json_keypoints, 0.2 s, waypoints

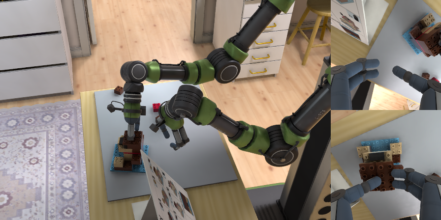R 655 -40 120, 3 1 -100, -25 -97 -1, 19, tips 0 -17 127, 12 18 130, -12 19 130. L 542 80 188, 0 1 -100, 47 -88 -1, 24, tips 0 21 130, 12 -20 131, -12 -20 131. Base. Camera 733 989 1200, -14 -72 -68, -98 19 0
{"right": {"points": [651.6, -40.8, 240.3, 660.0, -21.2, 120.7, 650.5, -58.6, 120.1], "thumb": [0.0, -17.1, 126.8], "index": [11.5, 18.5, 130.3], "middle": [-11.5, 18.6, 129.7]}, "left": {"points": [542.5, 78.9, 308.3, 552.7, 60.2, 188.2, 532.0, 99.2, 188.5], "thumb": [0.0, 21.1, 129.7], "index": [11.5, -20.1, 131.0], "middle": [-11.5, -20.3, 131.1]}, "base": [0.0, 0.0, 0.000]}

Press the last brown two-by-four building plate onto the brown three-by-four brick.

{"right": {"points": [653.4, -38.4, 238.0, 658.2, -29.4, 117.8, 652.5, -52.1, 118.2], "thumb": [0.0, -6.1, 122.5], "index": [11.5, 6.2, 126.2], "middle": [-11.5, 7.2, 126.3]}, "left": {"points": [543.7, 79.2, 308.1, 553.8, 60.5, 188.0, 533.1, 99.5, 188.3], "thumb": [0.0, 21.0, 129.8], "index": [11.5, -19.4, 130.9], "middle": [-11.5, -19.7, 131.1]}, "base": [0.1, -0.8, -0.001]}
